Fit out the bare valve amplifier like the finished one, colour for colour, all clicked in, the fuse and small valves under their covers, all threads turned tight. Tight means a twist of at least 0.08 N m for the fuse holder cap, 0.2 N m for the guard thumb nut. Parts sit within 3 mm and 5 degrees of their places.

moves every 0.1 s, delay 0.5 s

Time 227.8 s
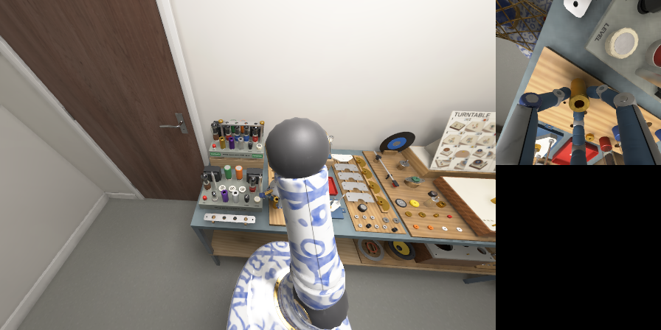C548 R533670345500600500499500600028t500478646i521511646m483511646e519544295 E503548

Rm497501501
hold
R500498500m498501500
R501489500
R499479500t500502500i498499500m501499500
R493474498500499500500t500503499i495497498m505497498
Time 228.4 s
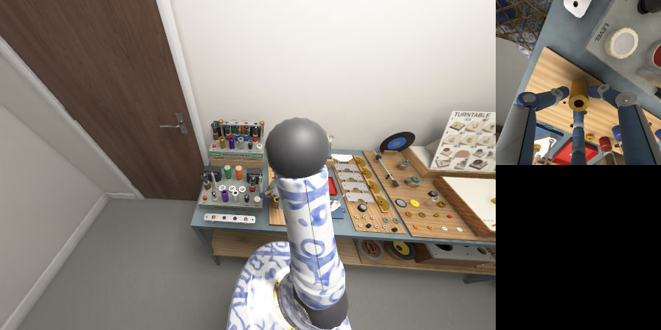C548 R533670345500600500499500600034t500475646i522513646m479512646e519544295 E503548

R485474495500497500500t500512495i484491492m516490492
R470477491500495500500t500501500i498499499m502499499
R457482488500492500500t500508497i489494495m510494495
R450485487500491500500t500495503i508504504m492505504
R449486488501491501500m494504504
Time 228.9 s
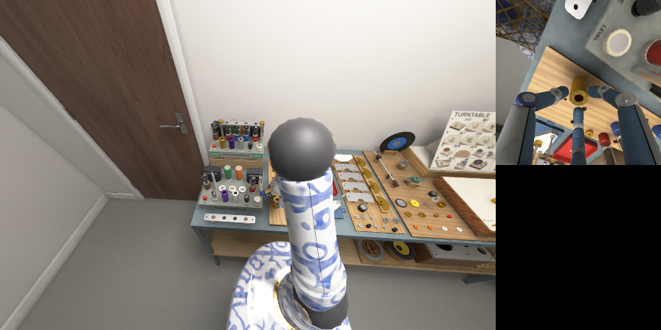C548 R533666345500600500499500600035t500475646i522513647m478513646e520542292 E503548

R448487491500491501500t500494503
R448490495500490501500
R446494501500490501500e480506499
R447497507501490501500e474510503
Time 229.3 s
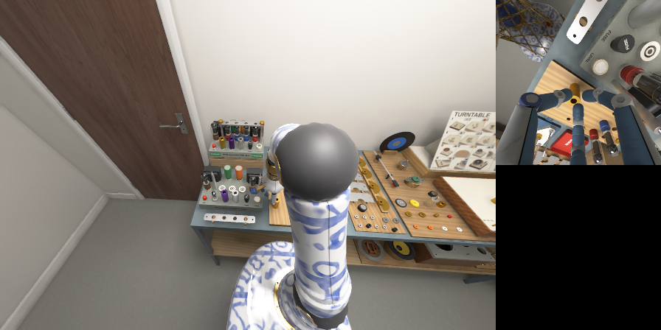C548 R519655340500600501490499599015t500482644i512507642m488507642e521537279 E503548

R448500513501491501500
R449503517501491501500
R450504519501491501500
R454505519501491501500
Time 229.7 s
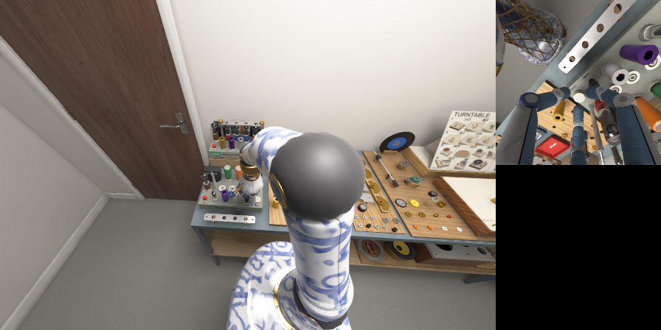C548 R500651337500600501478499597029t500477646i519511646m481511647e519537276 E503548

R466508515500493501500
R480510510500496501500
R491508505501498501500
R497503502
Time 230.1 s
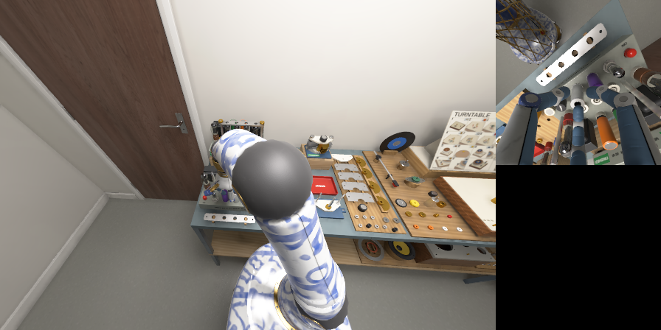C548 R475651342499600502463498593030t500477647i520511646m480512647e503544280 E503548

R499501500
R500500501500500501500
hold
hold
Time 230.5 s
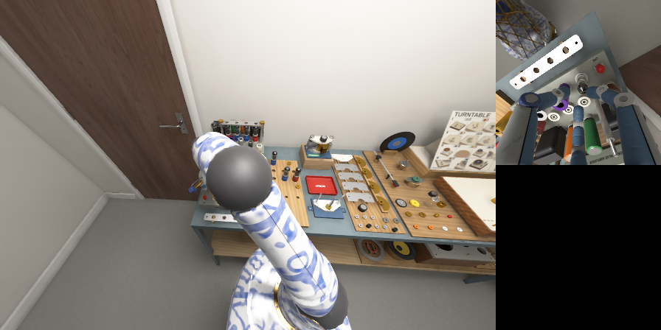C548 R462653346499600502455498589030t500477647i520511646m480512647e497549284 E503548

hold
R499509501
R499518502
R500521501
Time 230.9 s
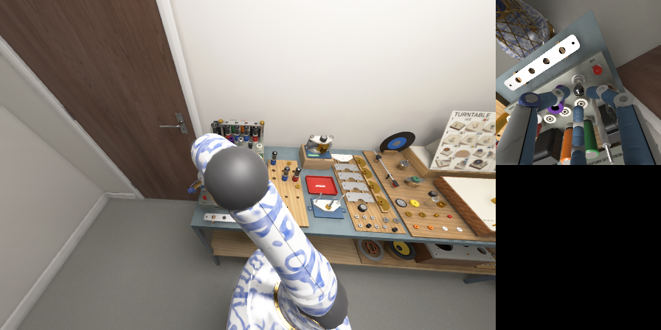C548 R461654347498600503455497589030t500477647i520511646m480512647e497550285 E503548

R500518501
R501511500
hold
hold
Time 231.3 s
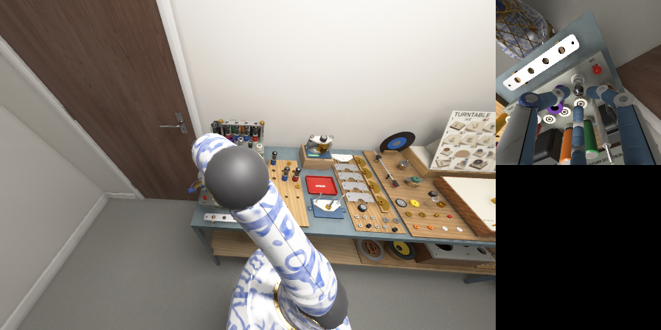C548 R461656347498600503455497589030t500477647i520511646m480512647e496550285 E503548

hold
Rt500505500i497498501m504497500
hold
Rt500505500i496498500m505497500
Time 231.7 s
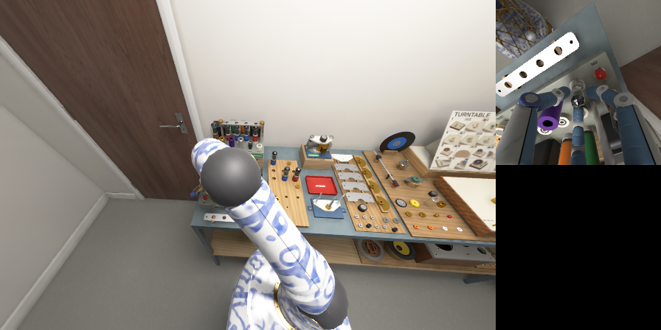C548 R461663348498600503455497589030t500477647i520511646m480512647e494553288 E503548

Rt500505500i495497500m505497500
Rt500505500i495497500m505497500
Rt500500499i499500500m505497500
Rt500499499
Rt500513494i484491491m514492492
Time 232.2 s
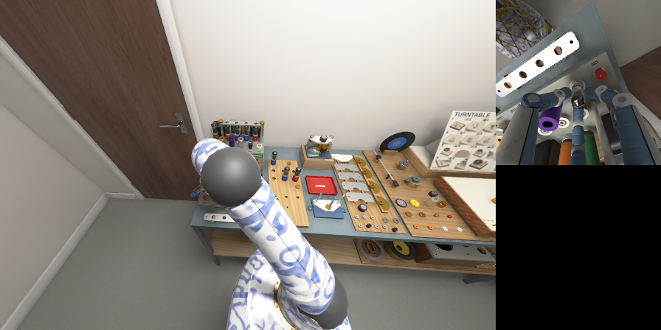C548 R461663348498600503455497589023t500481647i518510647m483509647e494553288 E503548

Rt500523488i472484481m524486481
Rt500523488i472484481m525487481
Ri473483481m524487482
Rt500521489
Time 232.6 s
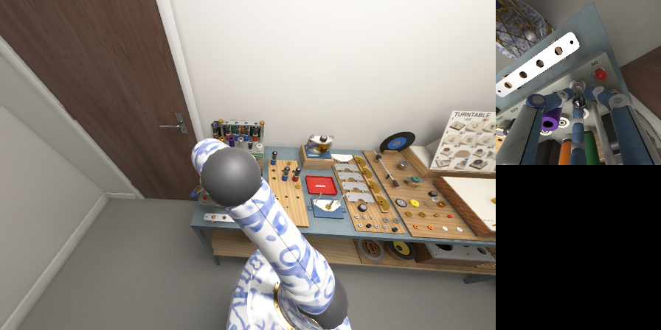C548 R461663348498600503455497589018t500483647i516509648m487507647e494553288 E503548

hold
Rm524488483
hold
R500502500
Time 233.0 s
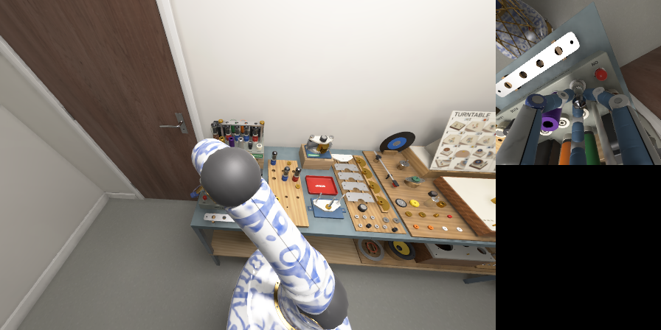C548 R461663347498600503455497589014t500485646i514509647m489505646e494553288 E503548

R500506500i474482481
R500509500
R500513501t500523487i472480478m527486479
R499514501t500526484i468481475m530484475
Rt500529482i465480472m532483472
R499512501
Ri466479472
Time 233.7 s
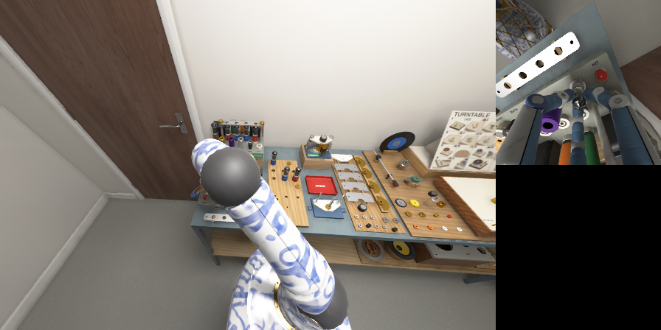C548 R461664348497600503455496589014t500485646i514509646m489506646e494554288 E503548

hold
R499510501
R499506501
R499502501
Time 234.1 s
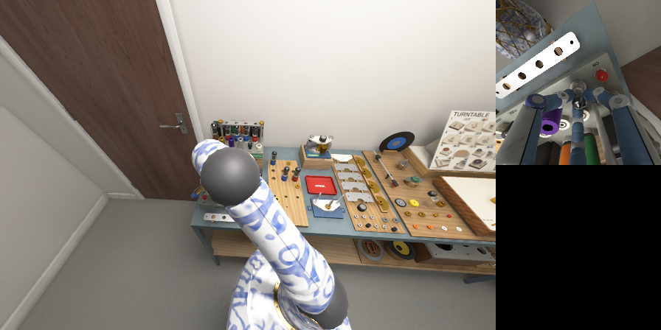C548 R460664348497600503455496589013t500485646i514509646m489505645e493554289 E503548

R499498501
R499497501
hold
hold
Rt500515492i481488488m518490488
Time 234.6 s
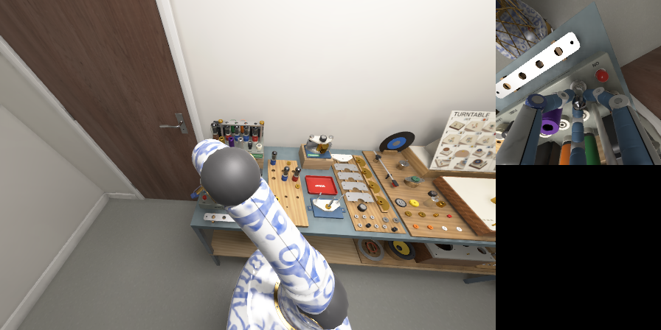C548 R461664348497600503455497589013t500485646i514509646m489505645e494554289 E503548

Rt500500499i499500500m501500500
Rt500499500i501500500m499500500
Rt500499500i501501500m499501500
Rt500499499i501501499m499501499
Rt500499499i502501499m499502499
Rt500498499i503502500m498502499
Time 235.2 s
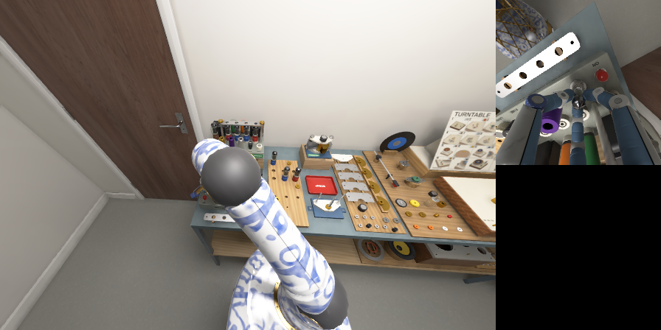C548 R461664347498600502455497589014t500484646i514509646m489505646e494553288 E503548

Ri502501500
hold
Rm497502501
Rm497503501
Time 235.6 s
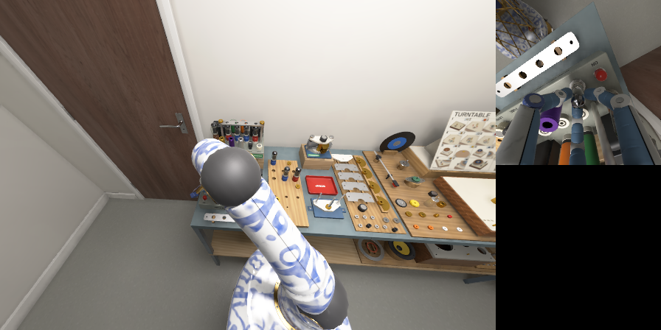C548 R461663347498600503455497589020t500480646i516510646m486506646e494553288 E503548

hold
Rt500500501m498502501
R501494500i501500501
R500484500e502495493
R501475500t500494500i506503500m495503500
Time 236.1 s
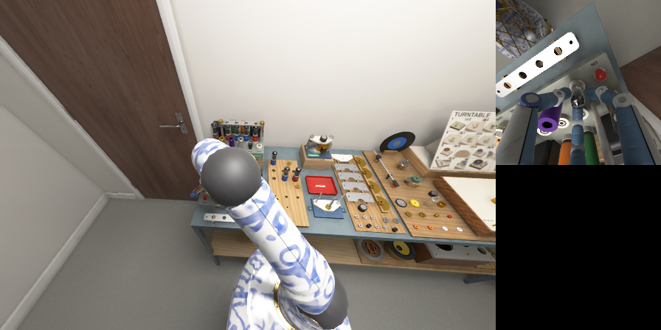C548 R461663347498600503455497589025t500479646i518511646m483509646e494553288 E503548

R502470499
R512472495500497500500
R529478488500492499500i502501500
R543482483499488499500m499501500
